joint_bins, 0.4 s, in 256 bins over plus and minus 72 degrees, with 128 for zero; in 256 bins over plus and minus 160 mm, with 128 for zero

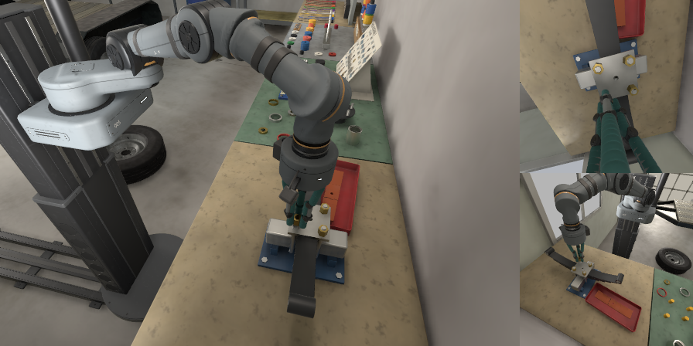R joints -32 59 63 46 -24 83 -169, 641 -144 177, 0 0 -100, 88 47 0, 17. Torso joints 884. Base. Camera 633 -539 669, -14 72 -68, 98 21 2

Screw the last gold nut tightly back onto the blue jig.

127 130 128 129 128 127 128 19 128 128 128 128
